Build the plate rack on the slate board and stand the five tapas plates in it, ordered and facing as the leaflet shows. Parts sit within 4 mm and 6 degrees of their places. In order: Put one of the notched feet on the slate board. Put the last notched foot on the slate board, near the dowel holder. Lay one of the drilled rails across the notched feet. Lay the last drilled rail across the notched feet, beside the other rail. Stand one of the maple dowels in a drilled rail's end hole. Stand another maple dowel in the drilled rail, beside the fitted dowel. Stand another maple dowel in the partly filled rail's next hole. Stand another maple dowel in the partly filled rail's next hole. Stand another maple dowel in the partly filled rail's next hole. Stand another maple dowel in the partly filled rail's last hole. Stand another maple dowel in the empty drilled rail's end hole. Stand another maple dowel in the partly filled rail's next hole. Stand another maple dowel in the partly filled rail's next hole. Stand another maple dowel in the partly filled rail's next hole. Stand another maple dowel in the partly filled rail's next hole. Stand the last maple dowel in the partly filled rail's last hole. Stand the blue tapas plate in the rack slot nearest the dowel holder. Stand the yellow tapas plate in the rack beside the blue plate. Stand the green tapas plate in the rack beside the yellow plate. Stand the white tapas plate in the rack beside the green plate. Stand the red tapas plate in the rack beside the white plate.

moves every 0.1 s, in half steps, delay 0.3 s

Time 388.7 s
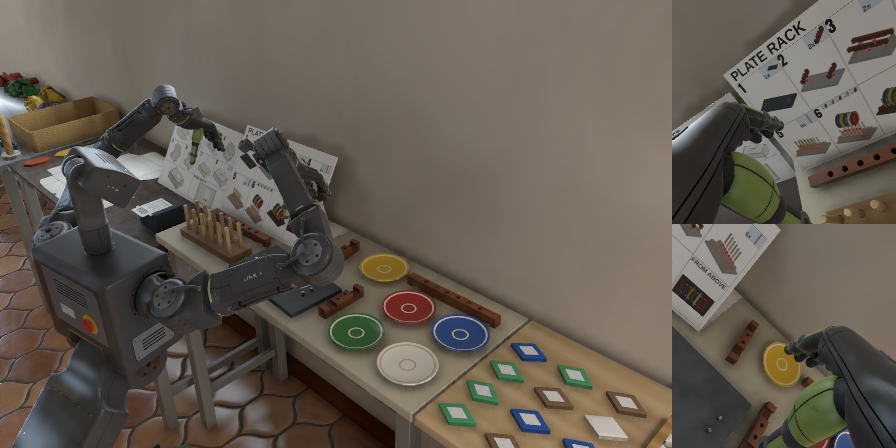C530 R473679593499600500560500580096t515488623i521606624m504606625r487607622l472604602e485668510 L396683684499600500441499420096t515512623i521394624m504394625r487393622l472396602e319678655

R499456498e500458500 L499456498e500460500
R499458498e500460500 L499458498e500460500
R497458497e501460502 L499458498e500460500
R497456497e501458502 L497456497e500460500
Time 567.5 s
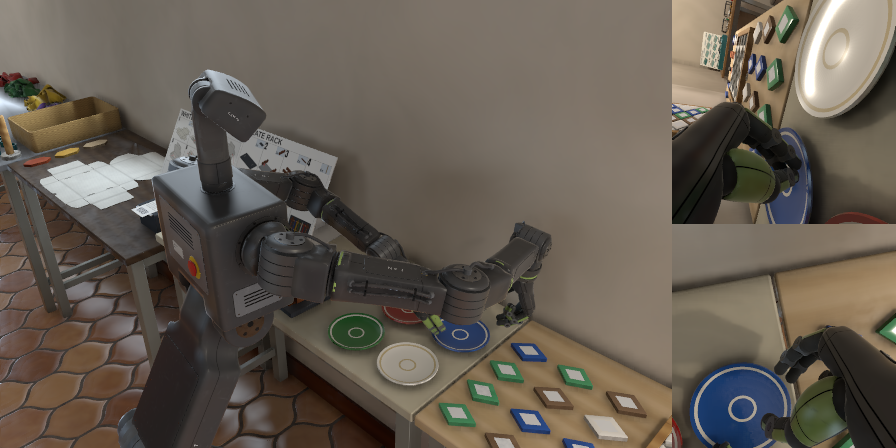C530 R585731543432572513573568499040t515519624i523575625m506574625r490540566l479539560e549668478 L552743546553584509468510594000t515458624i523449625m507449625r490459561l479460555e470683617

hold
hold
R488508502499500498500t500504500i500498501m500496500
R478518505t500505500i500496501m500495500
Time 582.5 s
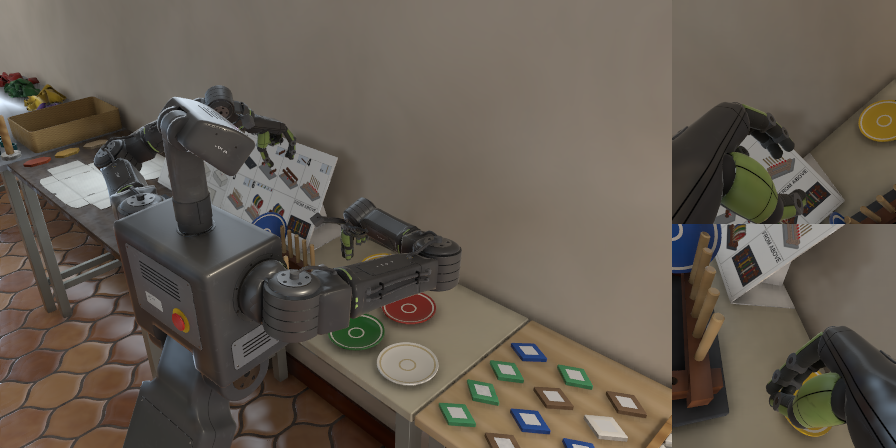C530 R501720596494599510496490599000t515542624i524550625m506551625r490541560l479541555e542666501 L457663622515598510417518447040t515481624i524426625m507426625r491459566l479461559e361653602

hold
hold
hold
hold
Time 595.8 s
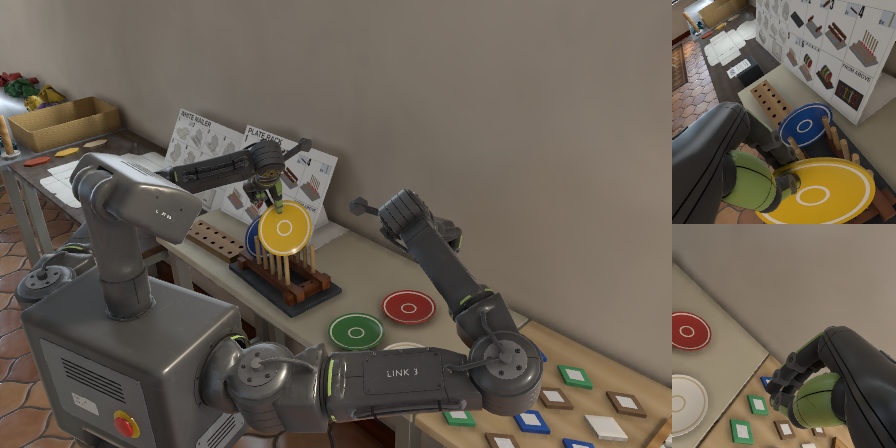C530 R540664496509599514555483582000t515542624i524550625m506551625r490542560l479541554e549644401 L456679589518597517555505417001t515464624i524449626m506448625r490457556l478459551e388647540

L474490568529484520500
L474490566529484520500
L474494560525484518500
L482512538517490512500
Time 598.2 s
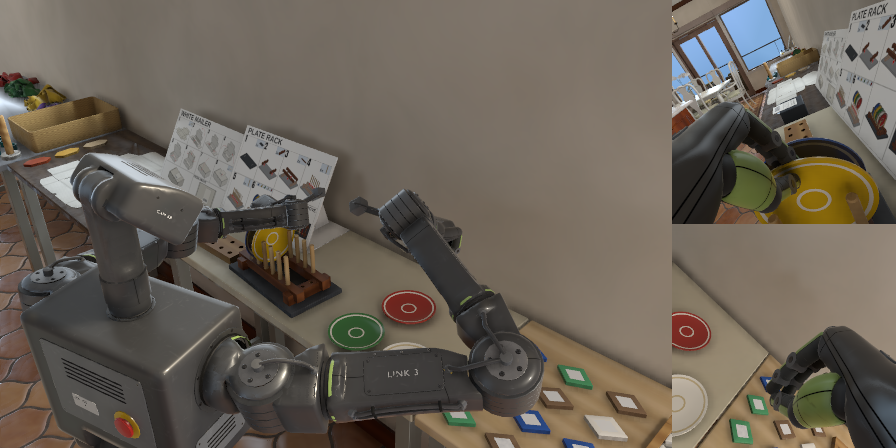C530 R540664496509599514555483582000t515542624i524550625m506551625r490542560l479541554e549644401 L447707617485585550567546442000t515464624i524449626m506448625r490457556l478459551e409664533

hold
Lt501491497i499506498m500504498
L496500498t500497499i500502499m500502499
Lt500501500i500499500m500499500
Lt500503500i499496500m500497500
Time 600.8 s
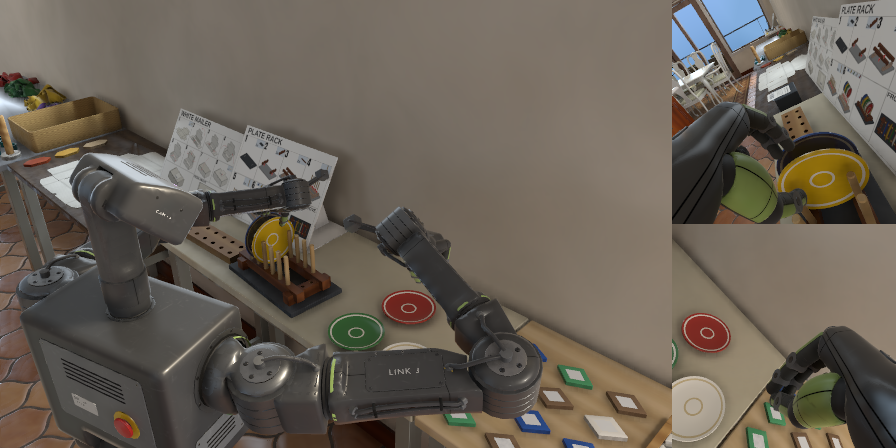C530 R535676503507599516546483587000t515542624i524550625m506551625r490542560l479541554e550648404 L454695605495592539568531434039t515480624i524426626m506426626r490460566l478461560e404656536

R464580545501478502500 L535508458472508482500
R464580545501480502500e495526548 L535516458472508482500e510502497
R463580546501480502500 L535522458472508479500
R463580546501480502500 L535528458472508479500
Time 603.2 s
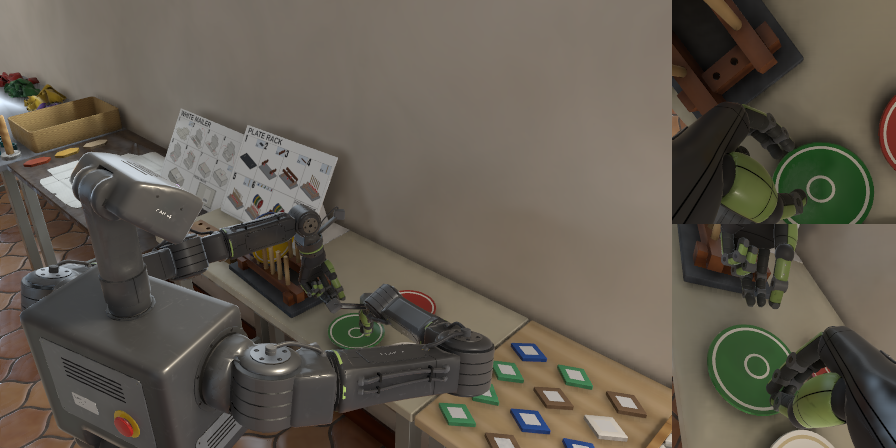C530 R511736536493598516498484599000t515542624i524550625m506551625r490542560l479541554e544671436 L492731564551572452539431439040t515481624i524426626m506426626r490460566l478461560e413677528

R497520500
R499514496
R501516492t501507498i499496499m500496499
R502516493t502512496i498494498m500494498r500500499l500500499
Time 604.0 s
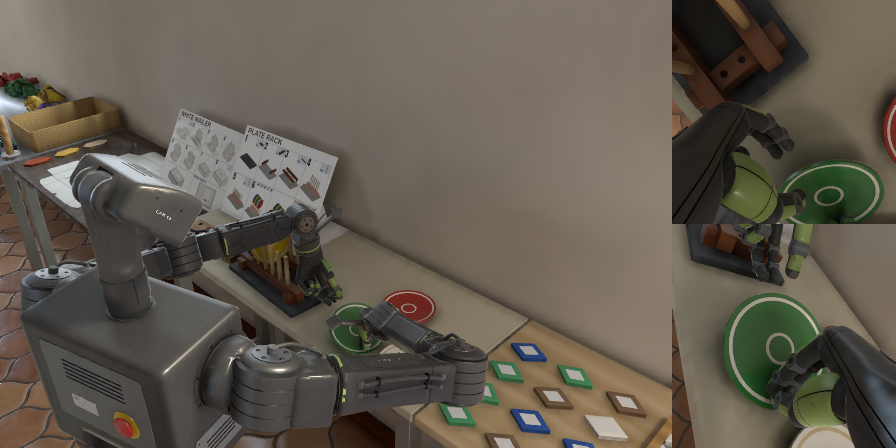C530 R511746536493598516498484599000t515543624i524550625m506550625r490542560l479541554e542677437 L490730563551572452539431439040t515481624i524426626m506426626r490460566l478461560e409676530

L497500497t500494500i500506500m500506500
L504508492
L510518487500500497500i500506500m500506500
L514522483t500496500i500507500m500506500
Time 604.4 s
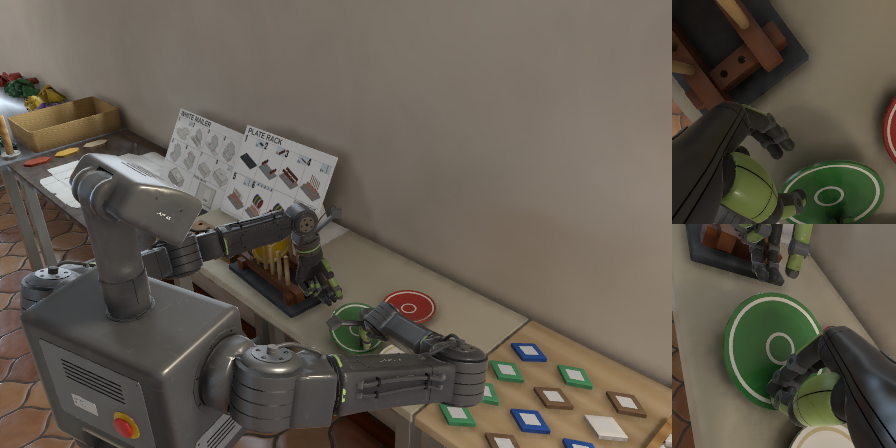C530 R511746536493598516498483599000t515544624i523550625m506550625r490543557l478542551e542677437 L490730563551572452539431439039t515481624i524426626m506426626r490460566l478461560e409676530

L514524483t500496500i500506500m500506500
L516520484t500496500i500507500m500506500
L511516485t500496500i500507500m500506500
L505508491t500496500i500507500m500506500
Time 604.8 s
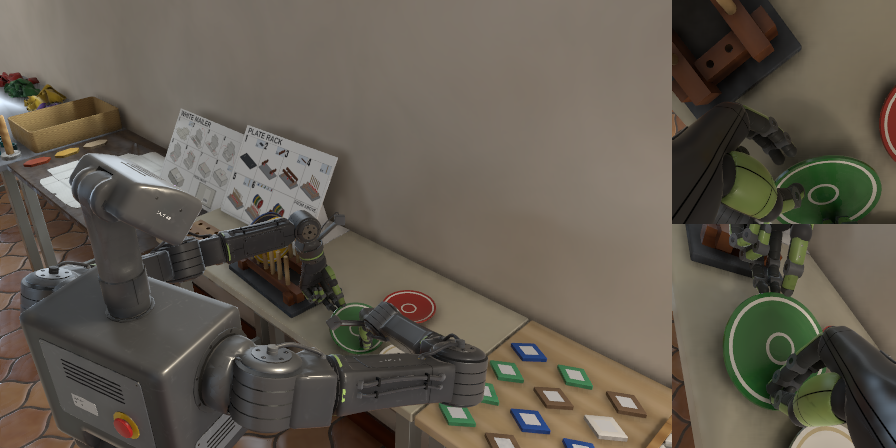C530 R511746536493598516498483599000t515544624i523550625m506550625r490543556l478542551e542677437 L493734560552571452538431439024t515474624i524435626m506435626r490460566l478461560e411678529

Lt500495500i500507499m500506499
Lt500495500i500506499m500506499
Lt500495500i499501499m500501499
L497498497t500495500
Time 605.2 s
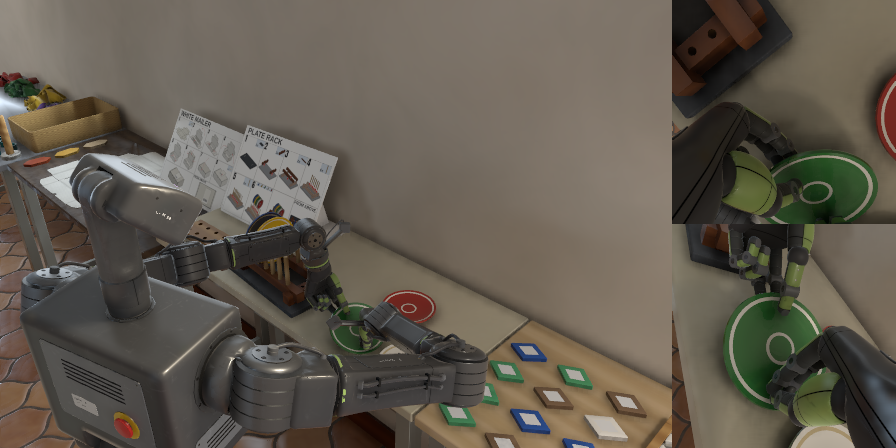C530 R511746536493598516498483599000t515544624i523550625m506550625r490543556l478542551e542677437 L496737558552571452538431439012t515469624i524443626m506442626r490460566l478461560e413680527

Lt500495500m500499500
Lt500495500
Lt500495500
Lt500497499i500502499m500502499
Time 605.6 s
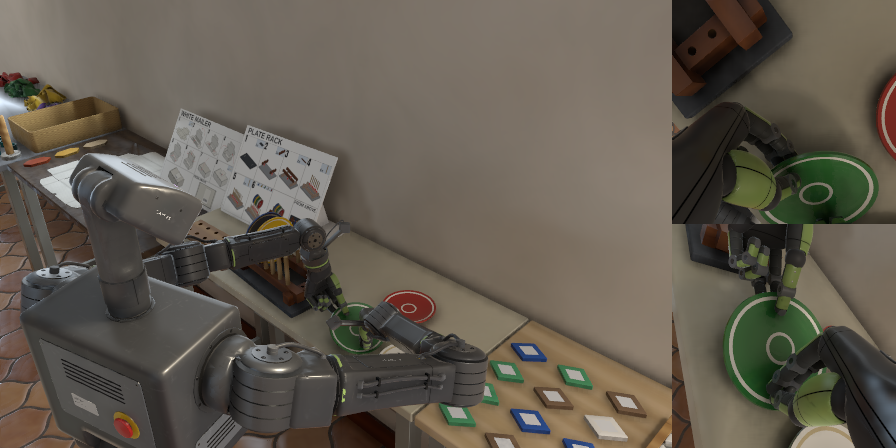C530 R511746536493598516498483599000t515544624i523550625m506550625r490543556l478542551e542677437 L496738558552571452538431439005t515463625i524443625m506443625r490460566l478461560e413680527

Lt501493497i499505499m499505498r500500498l501500498
R499504496 Lt501488495i499507498m499507497r500500497
R503486485 Ll501500497
R507464474 L499496498i499507497m500507497r500500497
R515436467500506500500e522460467 L498488494508500504500r500500497l500500498
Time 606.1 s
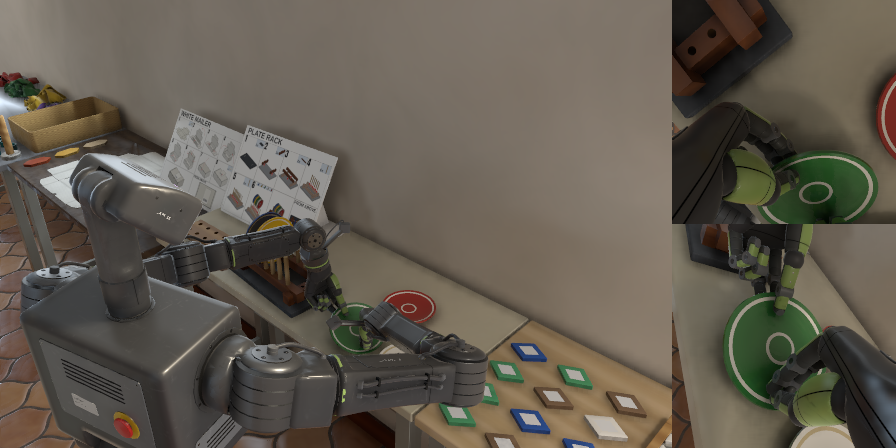C530 R511746536493598516498483599000t515544624i523550625m506550625r490543556l478542551e542677437 L496738558552571452538431439001t515460624i524444626m506443625r490460565l479461559e413680527

R521420459500510500500 L500478487516500507500r500500497l500500498
R524414457500516497500 L502470483525500511500r500500497l500500498
R527414457500518497500 L503464479530500511500
R528412459499520498500 L507462476533500512500r500499497l500499498
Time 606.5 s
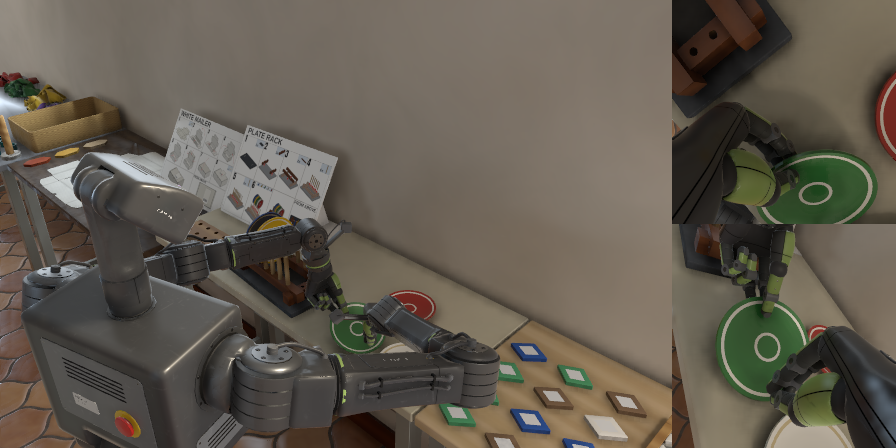C530 R514737531494598516501484599000t515544624i523550625m506550625r490543556l478542551e545673432 L496737558550574455540434436000t515460624i524444625m506444625r490460561l479460556e413680527

R529412460499520498500 L508462475533500515500
R529412460499520496500t500503499i500497499m500499499r499500499l500500499 L510462471533500515500
R528412459499520496500t500502499i500498499r500499501l500499501 L509460470533500515500r499499499l500499498
R528410459499522498500r500499502l501499502 L509454467533500515500e532464489
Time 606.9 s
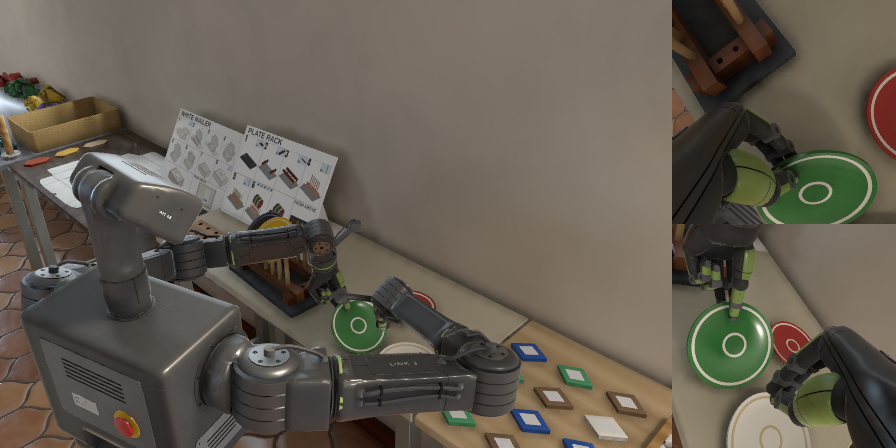C530 R520718521497598517515483597000t515544624i523550625m506550625r490543556l478542551e549664421 L497730554543586473545454423000t515460624i524444625m506444625r490460558l479460553e413677528

R528412459499522498500r500499503l501499503 L512442467531500513500e541448487
R528412459497520497500m499499500r500499503 L510432465531500513500m499505498r500499499e543442483
R529412460497520497500 L509424470529500513500
R529412460497520497500l500500501 L495424494520504509500
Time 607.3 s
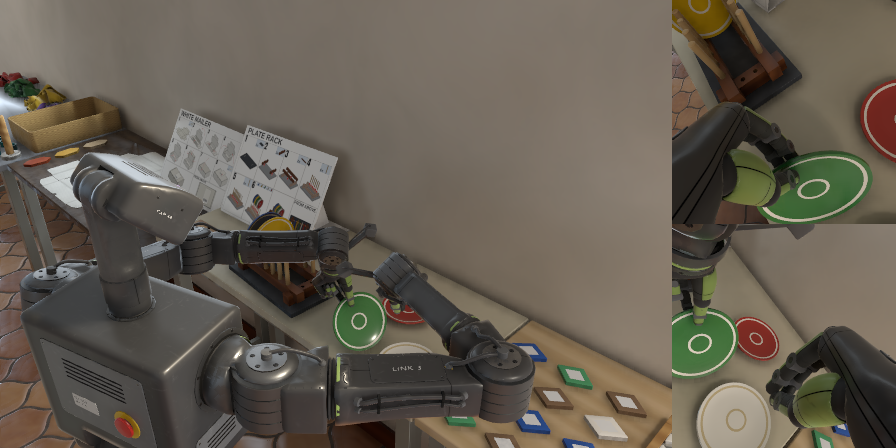C530 R527699513502598518530483594000t515543624i524550625m506551625r490542558l478541553e550657411 L500721548533594496548480415001t515460624i524445625m506445625r490459557l478459551e418671526

R529412460497520497500 L479428525511506507500
R526414463499520496500e496468483 L462440557503506503500
R523418465500520497500 L451452576496506501500
R518436472499516498500 L445456581
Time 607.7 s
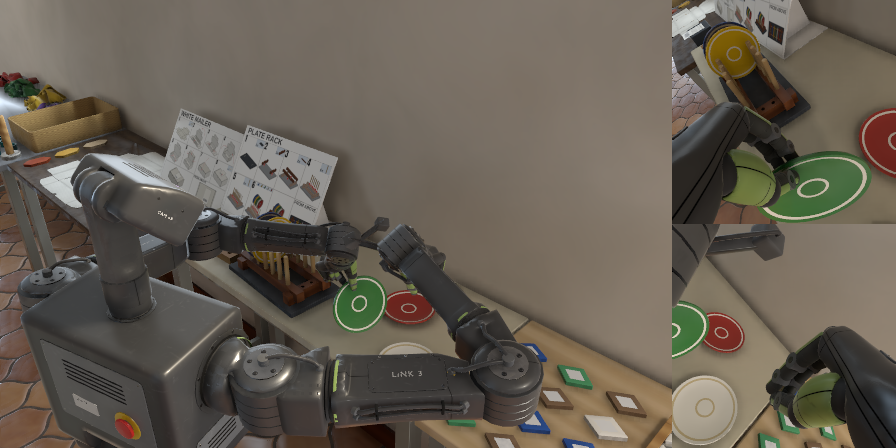C530 R535680503506599516544483588000t515543624i524550625m505551625r490541560l479541554e550651405 L500706546526596514548500412001t515460624i524445625m506445625r490458556l478459551e424660524

R512456480499510498500 L444454577503498503500e457472523
R507476489m501499499 L445454574508494506500e466470515
L443454573512490508500e478474511
L442456571513486510500e484476506
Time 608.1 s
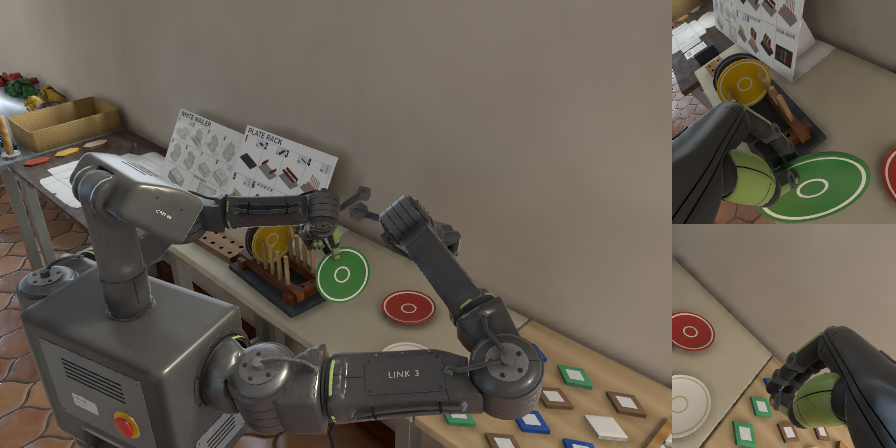C530 R540665497509598515554483582000t515543624i524550625m505551625r490541560l478541555e550645401 L490696562525596512545499411001t515460624i524445625m506445625r490458556l478459551e414654531

L439454571517484512500
L438460569520482512500
L435462569521480513500
L435466569523480515500t502487495r500499500
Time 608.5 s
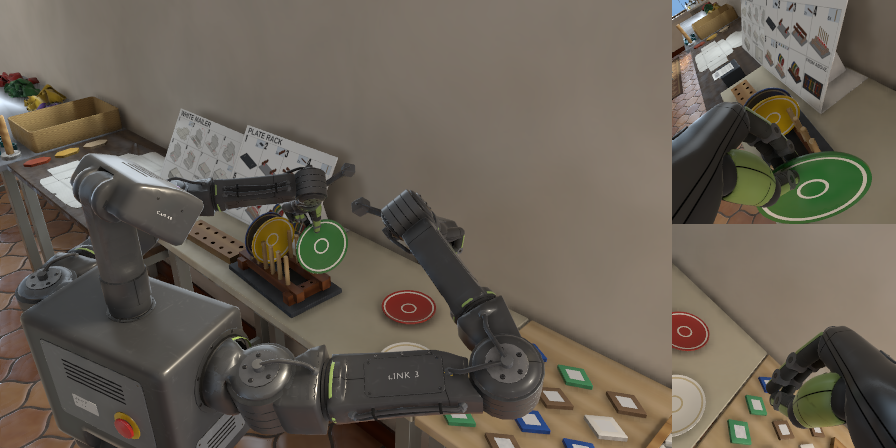C530 R541664496510598515555483582000t515543624i524551625m506551625r490541560l478541555e549645401 L479687578516596522552510415001t515460624i524445625m506445625r490458556l478459551e408648534

L434470568524480517500
R497498497 L432476569522480518500e506494498
L434484565518482516500e506498498
L454506545513488510500
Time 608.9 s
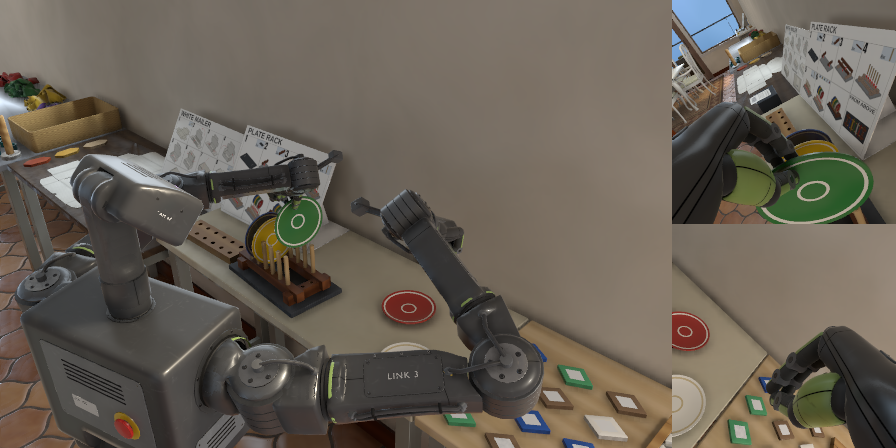C530 R541664496510598514555482582000t515543624i524551625m506551625r490541560l478541555e549645401 L465679595502592538561529427000t515460624i524445625m506444625r490457556l478459551e406645534

L474528522508494506500
L489522506
Rt501503499
L497496497502500499500
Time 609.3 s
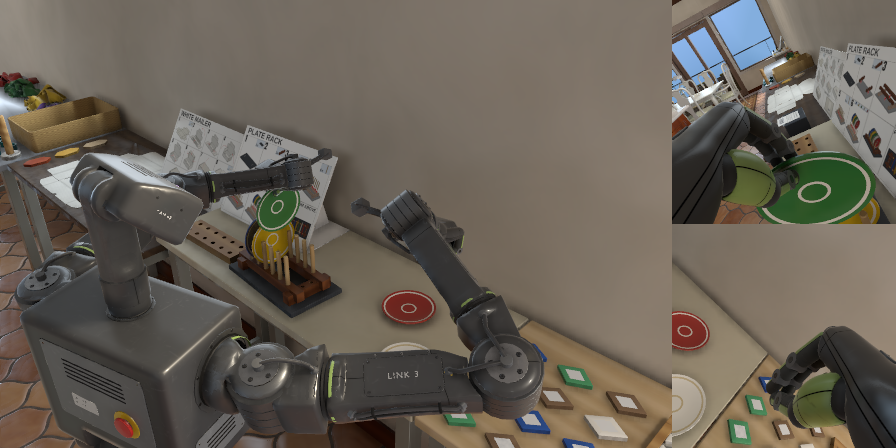C530 R541664496510598514555483582000t515543624i524551625m506551625r490541560l478541555e549645401 L453679607488587548565543438000t515460624i524445625m506444625r490457556l478459551e406645534

hold
hold
L497514500
L498532501499500498500
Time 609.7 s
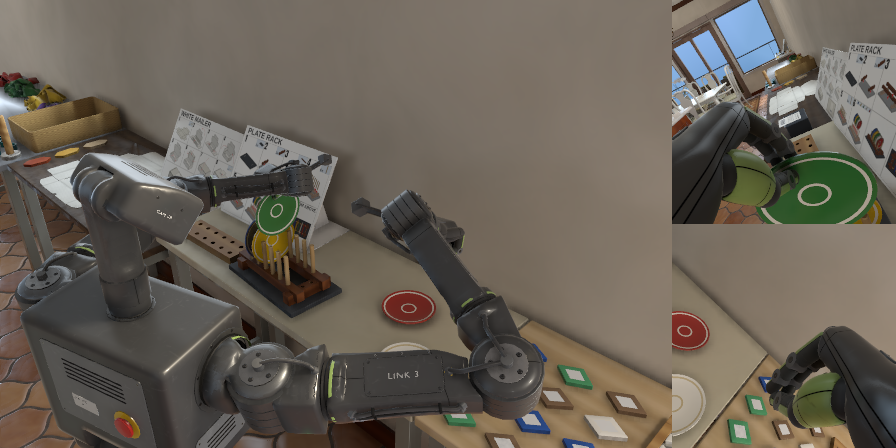C530 R541664496510598514555483582000t515543624i524551625m506551625r490541560l478541555e549645401 L453681608487586549565545439000t515460624i524445625m506444625r490457556l478459551e406647534

L497550500
L497560500
L496566498
L496562498
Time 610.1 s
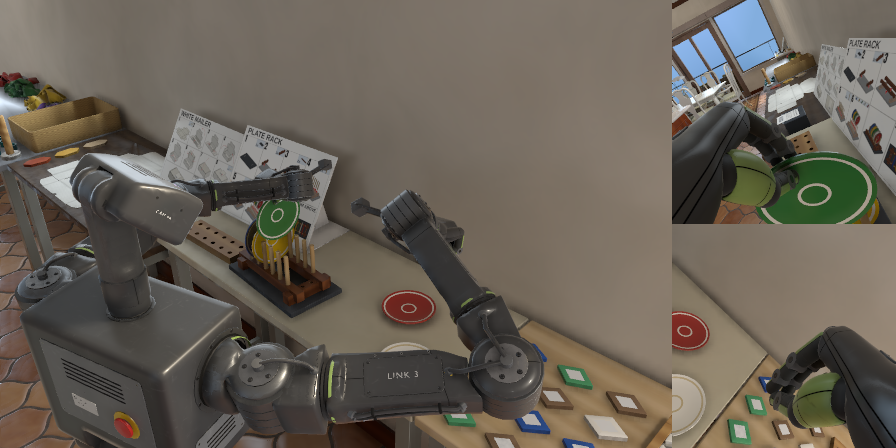C530 R541664496510598514555482582000t515543624i524551625m506551625r490541560l478541555e549645401 L453686608488586549565544439000t515460624i524445625m506444625r490457556l478459551e406649534

L494554499e508524494
L494544502
L494530502
L494520499
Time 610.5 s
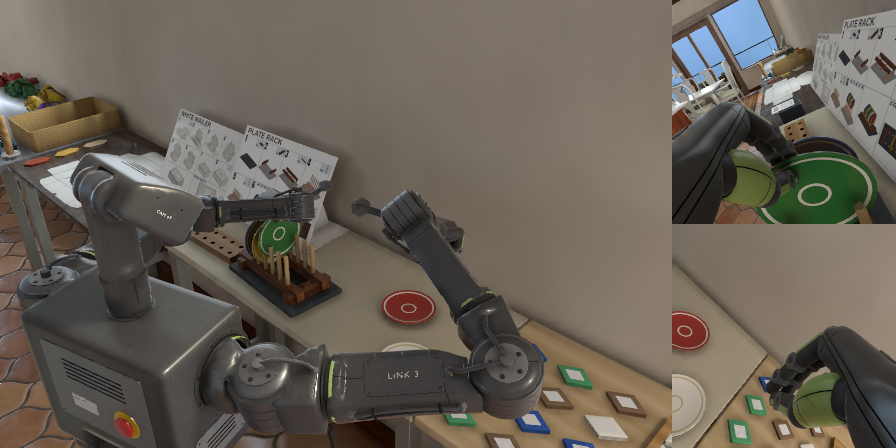C530 R541664496510598514555483582000t515543624i524551625m506551625r490541560l478541555e549645401 L453701608488587549565544438000t515460624i524445625m506444625r490457556l478459551e407657534

L494510499
L496508498
hold
L497500497i498507498m500506497
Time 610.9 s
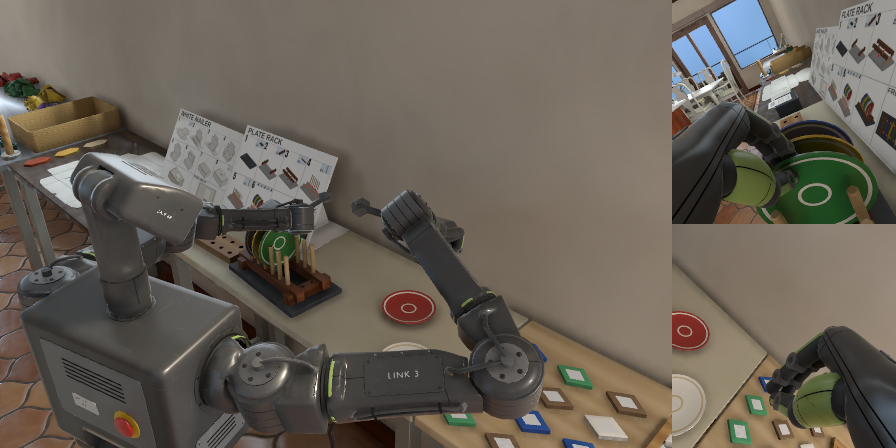C530 R541664496510598514555483582000t515543624i524551625m506551625r490541560l478541555e549645401 L452707609488586549565544439000t515460624i524445625m506444625r490457556l478459551e408661534

hold
hold
Lt501491497i499505498m500505498
Lt500497499i500502499m500502499
Lt500501500i500499500m500499500
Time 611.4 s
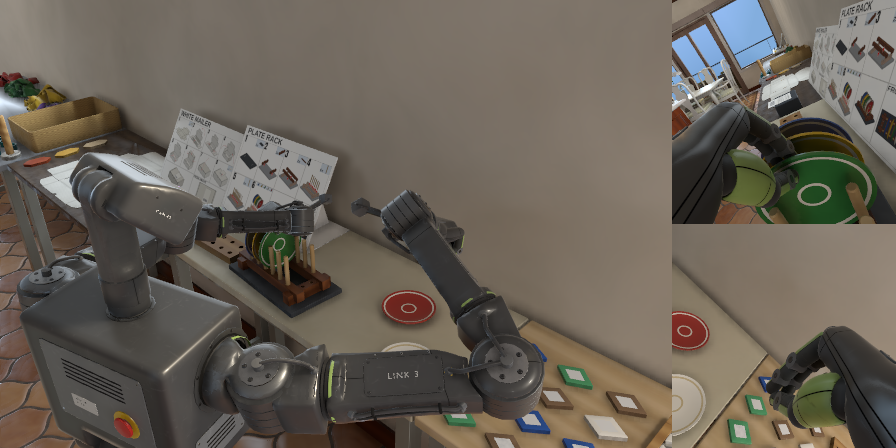C530 R541664496510598515555482582000t515543624i524551625m506551625r490541560l478541555e549645401 L452708609488586549565544439000t515460624i523445625m506444625r490457556l478459551e409662533

Lt500503500i500497500m500497500
Lt500504500i500495500m500495500
L496496498t500504500
L498486491t500503500i500498500m500498500r500501502l500501501
L499474486t500502500
L500468482r500501504l501502502
L500466482t500501500r500501504l501501505
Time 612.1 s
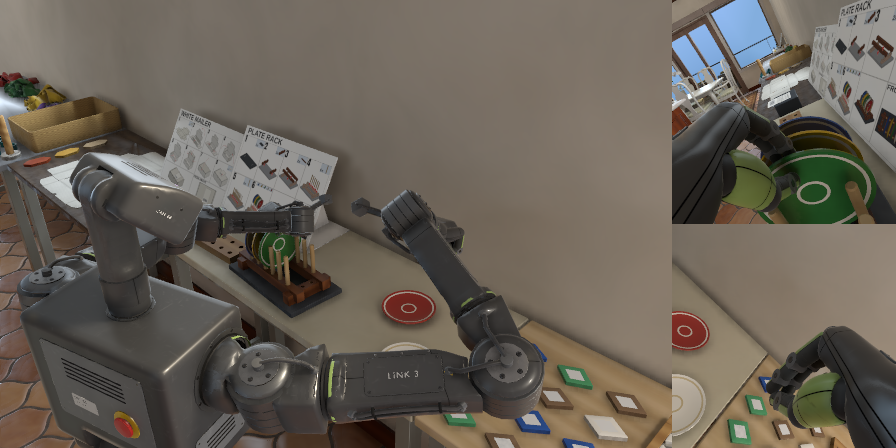C530 R541664496510598514555483582000t515543624i524551625m506551625r490541560l478541555e549645401 L452708609488587549565544438008t515463624i523440625m506440625r490457556l478459551e408662533

L502470483t500501500r500500504
L500476487t500501500r500499503l500500503
L498486491r500500502l500500502
Lr500500502l500500502
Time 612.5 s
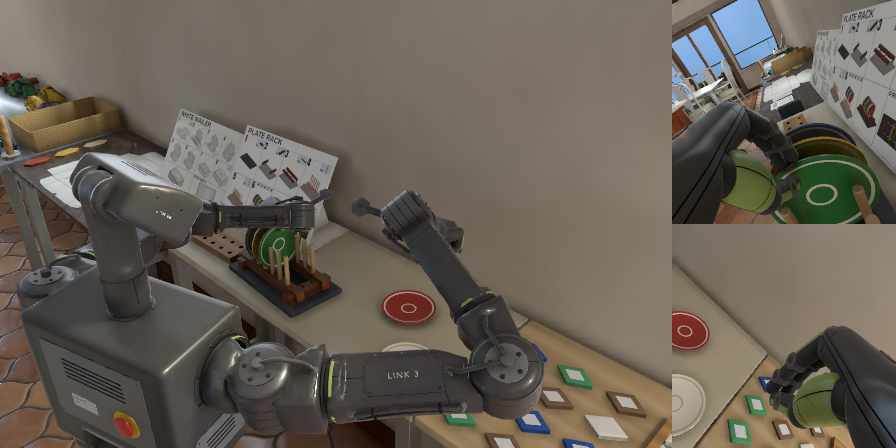C530 R541664496510598514555482582000t515543624i524551625m506551625r490541560l478541555e549645401 L453702606488586549565544439011t515466624i523439625m506439625r490459560l479461554e407658535

hold
Rt500502499 Lr500501501l500500502
R493500501 L496498498499502498500t500507500i500494500m500494500r500501501
R478514508500496503500 L491494489493506495500t500514500i500486500m500487500
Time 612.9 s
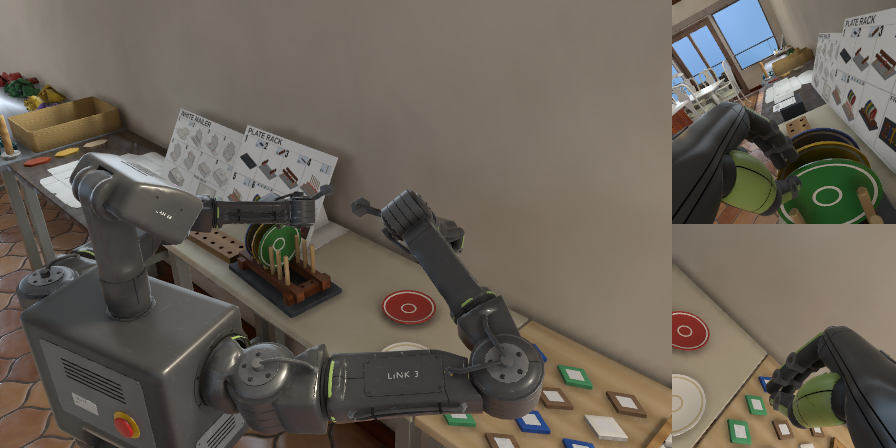C530 R541664496510598514555482582000t515543624i524551625m506551625r490541560l478541555e549645401 L453699604488586549565544439012t515467624i523439625m506439625r490458564l478461558e406657535

R458530519501490504500t500503499 L485490481488512492500r500501501
R439546530502482506500m500498500 L478488477481516487500
R426556535502478506500 L476488473476520483500i500498500
R422562538504478507500 L479486471474522485500e428478513
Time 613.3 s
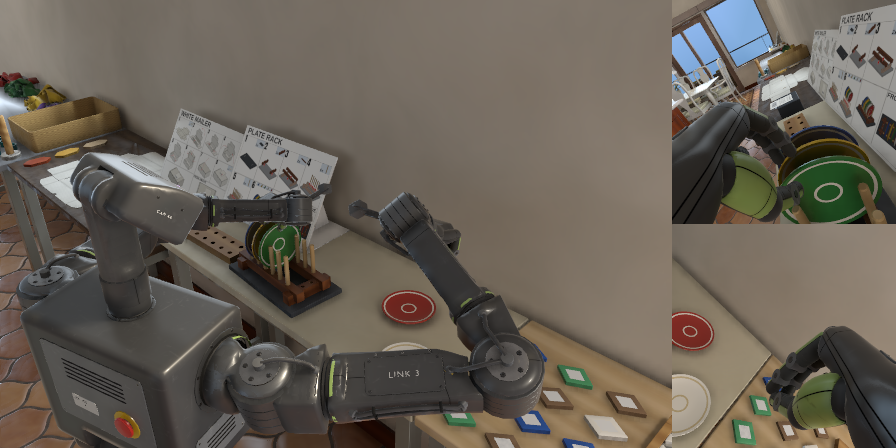C530 R538666497508599515554483583000t515542624i524550625m506551625r490541560l478541555e549645401 L453699602491588546564540435030t515476624i523430625m506430625r490459565l478461559e403656536

R422562538504478507500e502516540 L481488471473522486500
R424562537504478507500 L486492473471522487500
R422562538504478507500 L488492476470522489500
R422564538502478509500 L489496478470520491500
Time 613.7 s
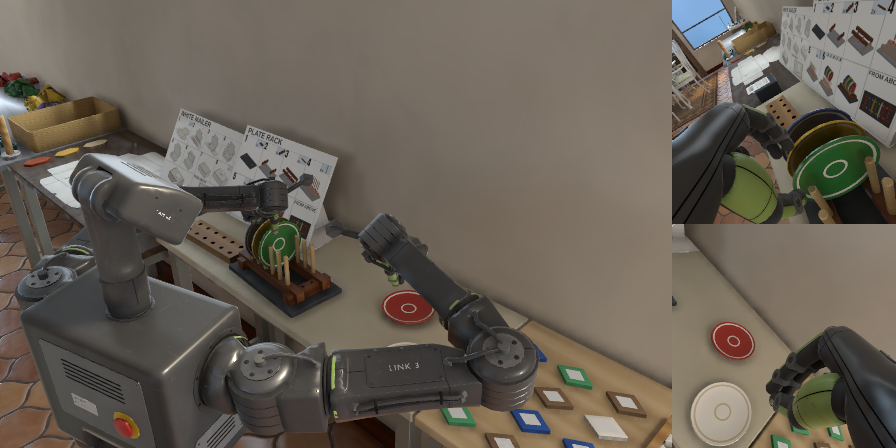C530 R523679506501598517541484590000t515542624i524550625m507551625r490541560l478541555e550648408 L449697596507595531557522421040t514481624i523426625m506426625r490460566l478461560e388652540

R428558536502478509500 L491496479471520493500
R442546527502482509500 L493498482469520494500
R458532519502488506500 L494498484471520496500
R478514508 L499498486477516498500
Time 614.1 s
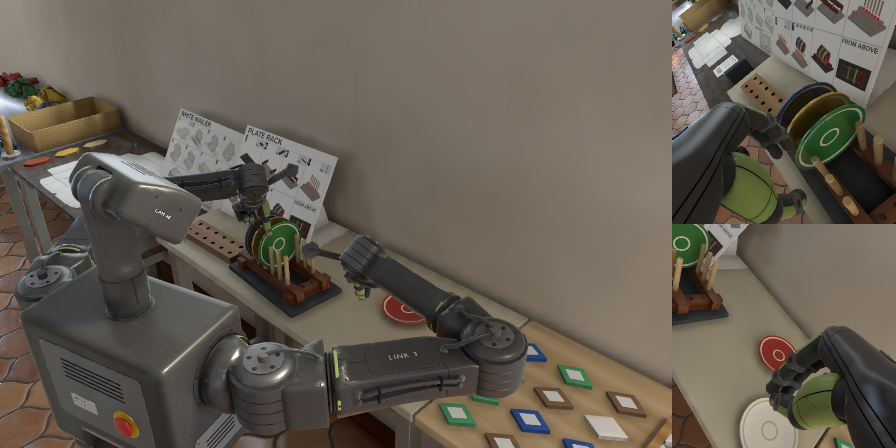C530 R506693515492598518526484595000t515542624i524550625m507551625r490541560l478541555e550653419 L447696590517598507544499410040t514481624i523426625m506426625r490460566l478461560e377650541

R493502501 L500498490485510497500
L499498493492504499500
L497498497
hold
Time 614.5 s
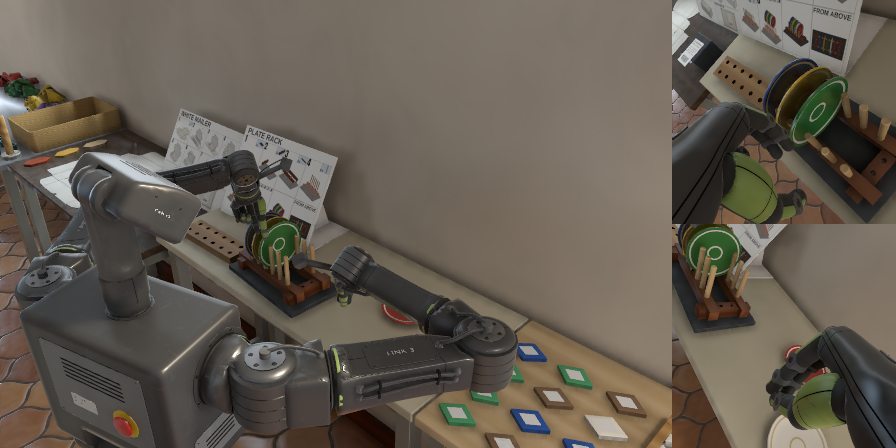C530 R499699518488598518519484597000t515542624i524550625m507551625r490541560l478541555e549657425 L447696587519597486532480407040t514481624i523426625m506426625r490460566l478461560e374651541

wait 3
R502498499
hold
Rm499499499
hold
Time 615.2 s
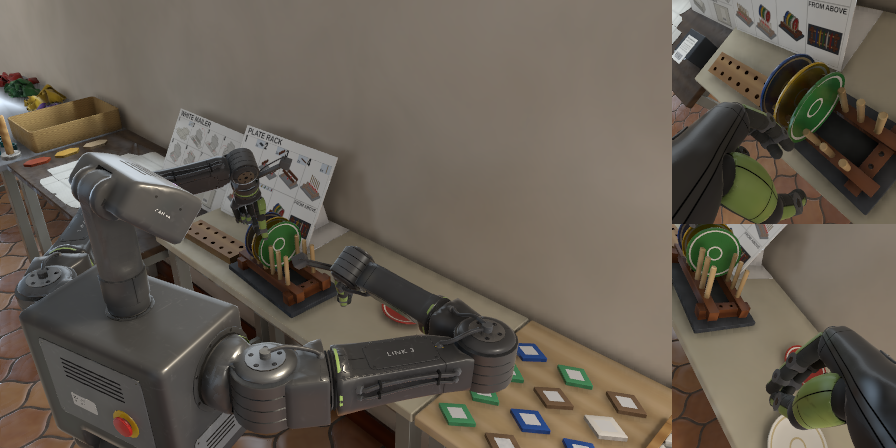C530 R499699518488598518520484597000t515542624i524550625m507551625r490541560l478541555e549657426 L447696586519597483531478408040t514481624i523426625m506426625r490460566l478461560e374651541

hold
B500497498
Rt501503499 B502489493
B504477485
B506465478
B508455472
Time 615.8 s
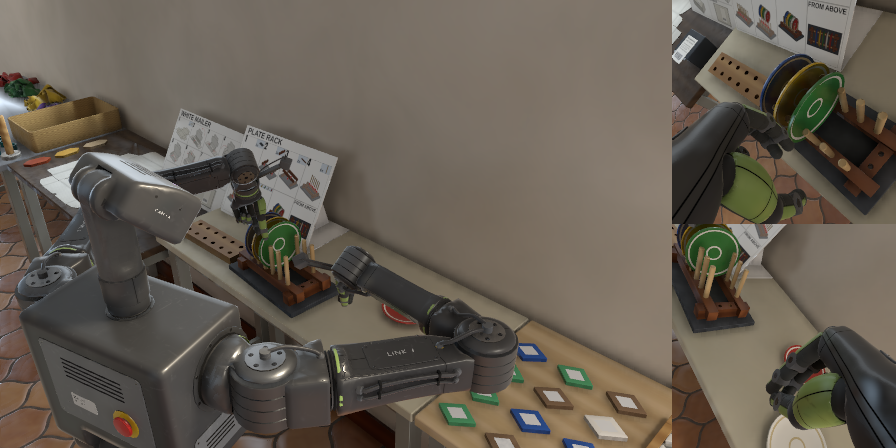C530 R499699518488598518520484597000t515542624i524550625m506551625r490541560l478541555e549657425 L447696586519597483531478408040t514481624i523426625m506426625r490460566l478461560e375651541

B509448467
B509444464
B509443464
B509445465
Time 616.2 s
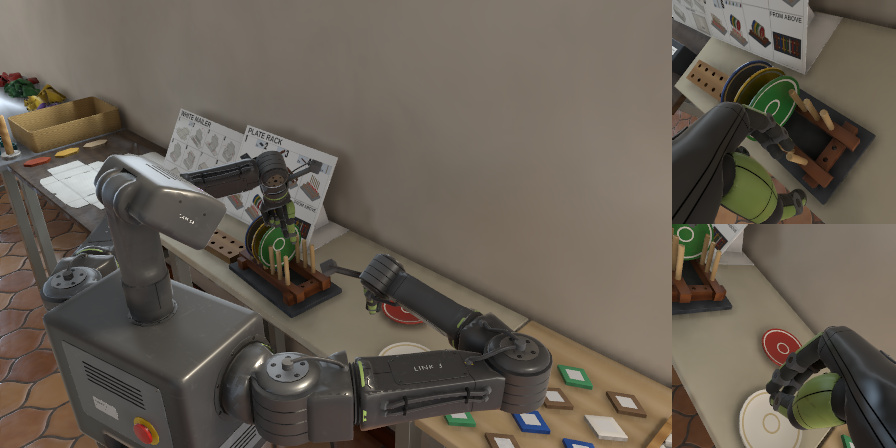C530 R518699509489598519526484595000t515542624i524550625m506551625r490541560l478541555e562657411 L470696580518597482525478406040t514481624i523426625m506426625r490460566l478461560e396651539

B509449467
B508456471
B506465477
B504476485
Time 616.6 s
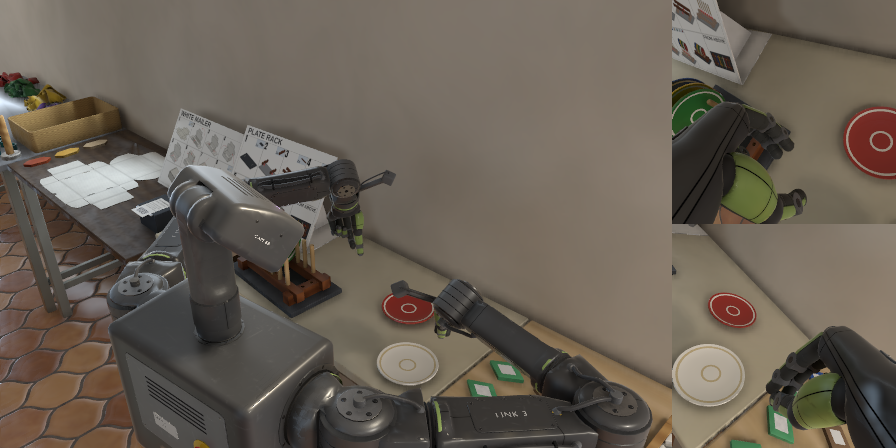C530 R550699488491597520536484592000t515542624i524550625m506551625r490541560l478541555e583657388 L510696564516597480515478404040t514481624i523426625m506426625r490460566l478461560e430651532

B502488493
hold
hold
hold
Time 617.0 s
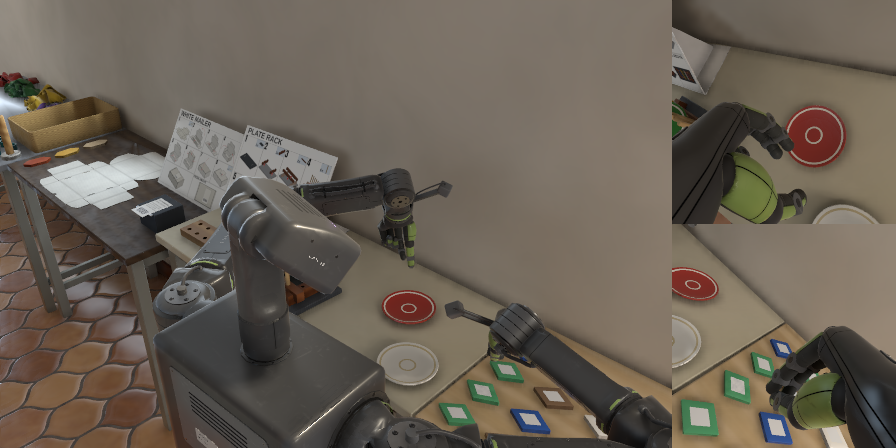C530 R570700473492597521542484589000t515542624i524550625m506551625r490541560l478541555e595657371 L536696551514597479508478403040t514481624i523426625m506426625r490460566l478461560e453651525

hold
hold
hold
hold
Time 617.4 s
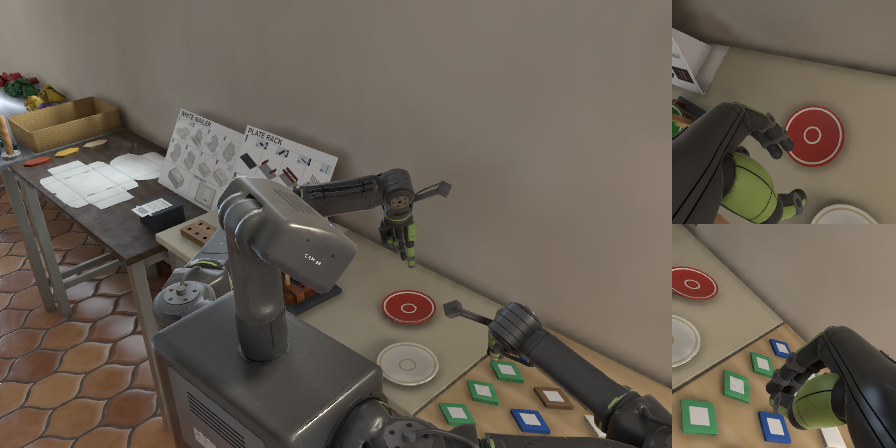C530 R568699473493598521542484589000t515542624i524550625m506551625r490541560l478541555e595657371 L534696552515597479508478403040t514481624i523426625m506426625r490460566l478461560e454651525

hold
hold
R480514514501494502500 L498518494493504501500
R465532529501488504500 L500538487481506502500
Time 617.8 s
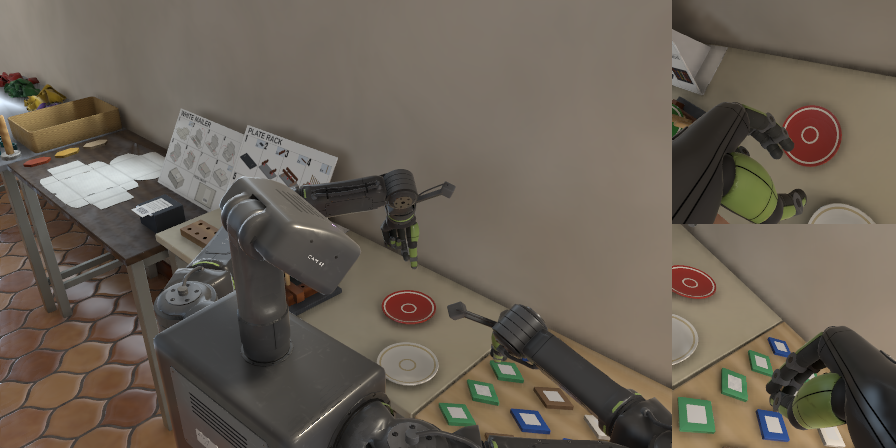C530 R570699472493597521542484589000t515542624i524550625m506551625r490541560l478541555e595657370 L536696551514597479508478403040t514481624i523426625m506426625r490460566l478461560e454651525

R450548544502484506500 L500560482473508504500
R441556554502480506500 L499574480468512505500
R433562558502478509500 L498582476467512507500
R433562558502478509500 L498580476465510505500
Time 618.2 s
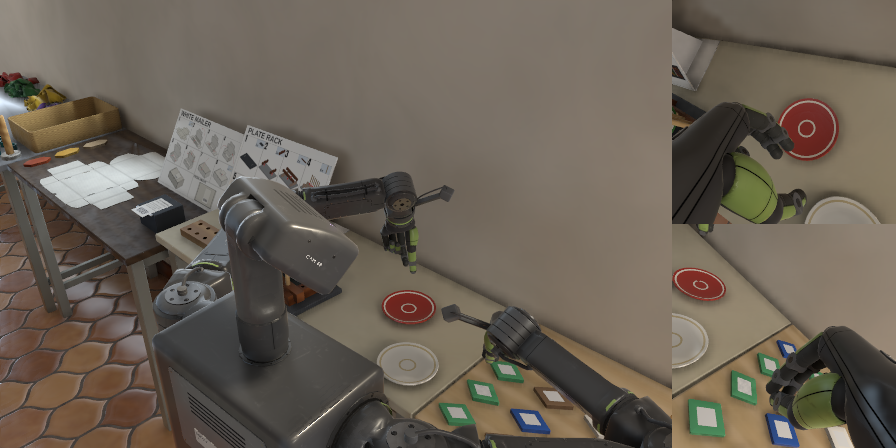C530 R566703476490597521539485591000t515542624i524550625m506551625r490541560l478541555e595660374 L535700549513595473506472404040t514481624i523426625m506426625r490460566l478461560e455653525

R433560558504478507500 L500578474467510507500
R435560556504478507500 L498574476468510508500
R436562555501478507500 L499560480474508506500
R438560554501480507500 L499542486483504504500
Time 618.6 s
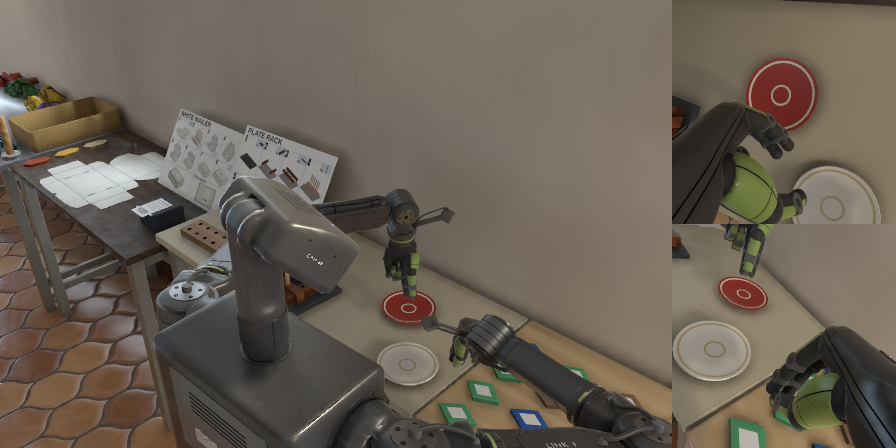C530 R552716488481596519525486596000t515542624i524550625m506551625r490541560l478541555e592668388 L536717544505586449500449414040t514481624i523426625m506426625r490460566l478461560e459662523

R449546545501484507500 L498520491491502502500
R463532531501488504500t501504499
R481514515
R494502502 L499496496
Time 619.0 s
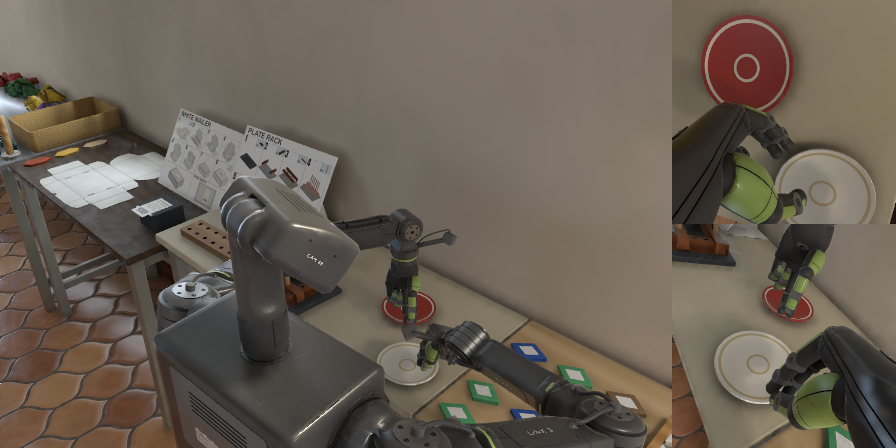C530 R538730501473595516510486599000t515542624i524550625m506551625r490541560l478541555e586676403 L535730540498574433498433426040t514481624i523426625m506426625r490460566l478461560e467670519

hold
Rt501503499
hold
hold
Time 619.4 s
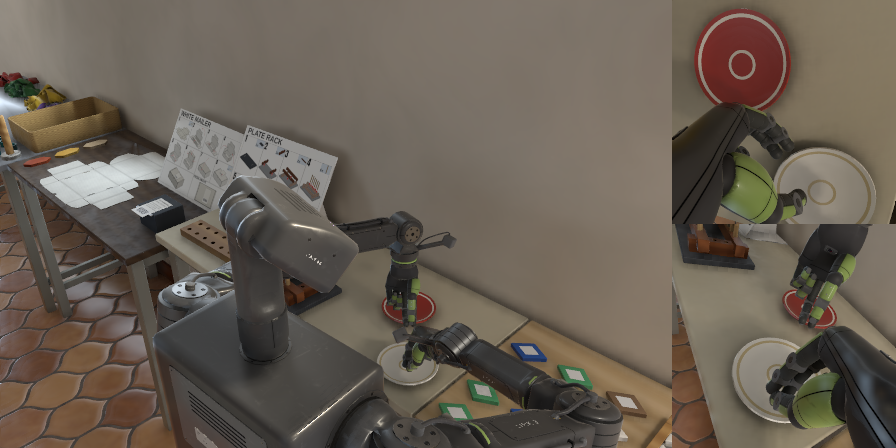C530 R533735506470594515504486599000t515543624i524550625m506551625r490541560l478541555e583678408 L535731539498573432498432427040t514481624i523426625m506426625r490460566l478461560e467670519

hold
L500496497
hold
hold
L499498496
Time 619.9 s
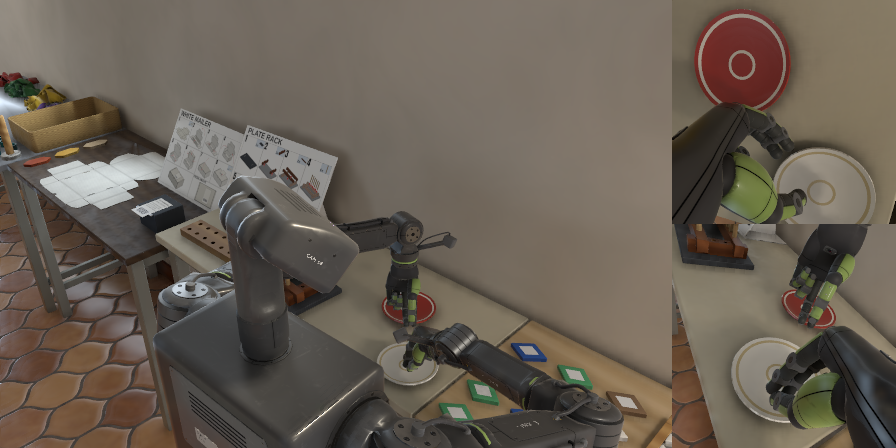C530 R533735506470594515505486599000t515543624i524550625m506551625r490541560l478541555e583678408 L535731539498573432498432427040t514481624i523426625m506426625r490460566l478461560e467670519

hold
R499506498 L496498495
R494522499 L491500495e495494504
R493532501 L489500496e493494504
R493534501
R496528501 L497496497
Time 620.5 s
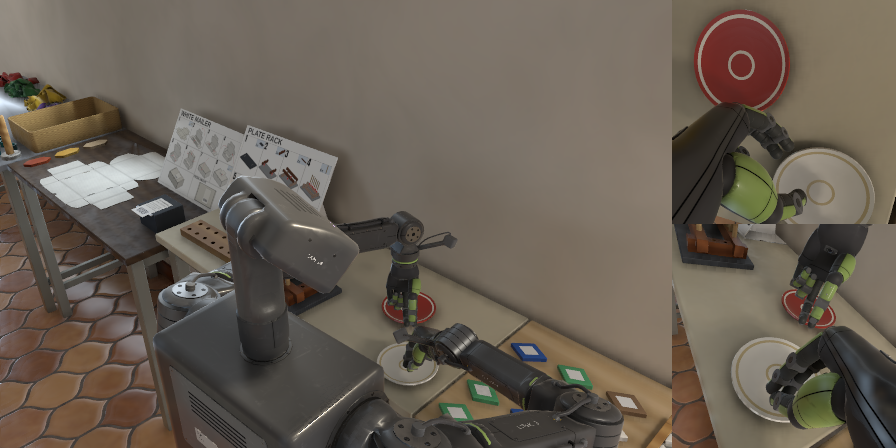C530 R533735506470594515505486599000t515543624i524550625m506551625r490541560l478541555e583679408 L535731539498573432498432427040t514481624i523426625m506426625r490460566l478461560e467670519

R499522498
R499514496
R498510494
R498514491t501508498i499496499m500497499
